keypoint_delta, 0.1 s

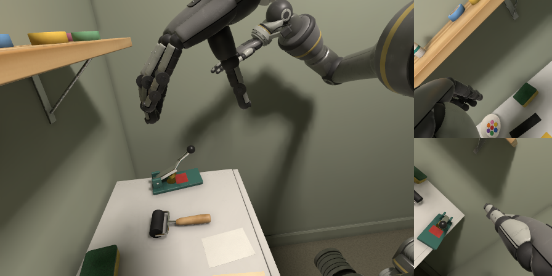R 99 138 683, -10 100 -2, -99 -10 -14, 24, tips 47 87 63, 22 118 85, 4 129 85, -15 122 82, -33 102 74. L -12 73 228, 0 100 0, 99 0 11, 81, tips 13 10 103, 18 -89 104, 3 -90 105, -11 -90 102, -24 -88 86. Camera 445, -3 45 89, 100 6 0

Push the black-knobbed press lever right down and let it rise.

R475533480483500497484494495t501500500i500503496m500500500r500499500l500502497 L500500500
